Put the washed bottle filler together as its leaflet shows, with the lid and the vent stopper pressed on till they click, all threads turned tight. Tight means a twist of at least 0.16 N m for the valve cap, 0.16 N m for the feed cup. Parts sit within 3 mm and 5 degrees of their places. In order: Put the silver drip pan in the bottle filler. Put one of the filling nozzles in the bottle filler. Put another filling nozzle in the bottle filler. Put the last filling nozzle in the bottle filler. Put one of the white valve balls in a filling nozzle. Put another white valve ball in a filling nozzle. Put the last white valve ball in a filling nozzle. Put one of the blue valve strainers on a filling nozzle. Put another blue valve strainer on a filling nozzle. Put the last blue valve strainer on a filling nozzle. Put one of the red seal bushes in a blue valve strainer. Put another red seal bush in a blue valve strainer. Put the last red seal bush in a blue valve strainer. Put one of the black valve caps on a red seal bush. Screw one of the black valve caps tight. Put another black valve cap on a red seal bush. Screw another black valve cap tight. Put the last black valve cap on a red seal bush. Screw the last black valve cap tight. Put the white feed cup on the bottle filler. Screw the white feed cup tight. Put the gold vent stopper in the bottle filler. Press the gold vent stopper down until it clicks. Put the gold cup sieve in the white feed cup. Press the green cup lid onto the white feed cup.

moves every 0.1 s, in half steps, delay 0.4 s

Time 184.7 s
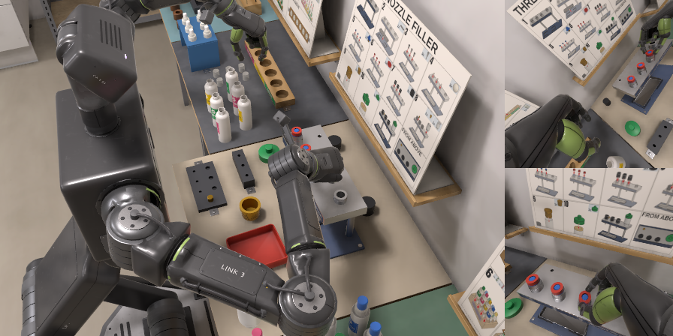C547 R524730463487586549596499527011t517528624i515565625m507544566r490541559l479541554e508698356 L486705537500600500400500507021t516478624i515428626m507457574r490459566l479461559e400687572

Rt500495500i500505500
R499496499
Rt500497500m500499503r500500502l500500502
Rt499499500i500501500m500499505r500500503l500500503
Rt499499500i500501500m500500506r500500503
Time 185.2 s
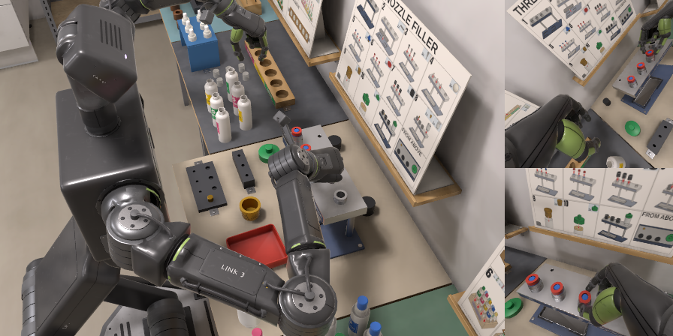C547 R524731463487586549596499527017t517524624i515569625m507544566r490541559l479541554e508698356 L486705537500600500400500507021t516478624i515428626m507457574r490459566l479461559e400687572

R499496496r500500503
R499494496l500500502
R499486493t499500500m499500502r500500502
R500478492
